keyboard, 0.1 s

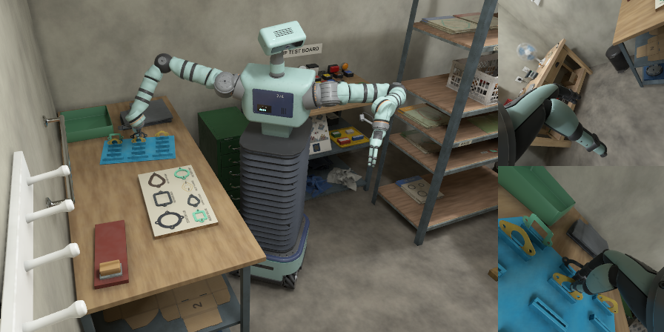R -553 1073 1922, -2 99 12, -17 -12 98, 0, tips 13 33 106, 18 44 106, 3 44 106. L 496 902 1454, 0 100 0, 28 0 96, 81, tips 13 10 103, 18 -89 104, 3 -89 105. Base. Camera 1126, 1 54 84, 100 -1 0

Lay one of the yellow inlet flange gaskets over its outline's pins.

R> d1 r1 thumb 1 4 -3 index -1 -2 -2 middle 0 -1 -1
